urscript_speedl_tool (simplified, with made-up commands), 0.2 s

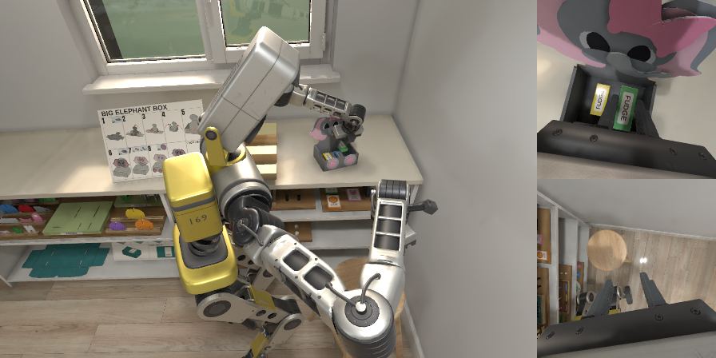R 273 707 508, 20 98 7, 34 0 -94, 46. L 259 844 1142, -12 90 42, 96 0 26, 29. Base. Camera 923, -4 67 74, 100 5 0

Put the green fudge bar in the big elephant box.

right: speedl(in_tool([0.000, 0.000, 0.000, 0.00, 0.00, 0.00]), a=5)
right: rq_move(147)
left: speedl(in_tool([-0.046, -0.001, 0.094, 0.00, 0.00, 0.00]), a=5)
left: rq_move(196)
set_base([0.000, 0.000, 0.00])
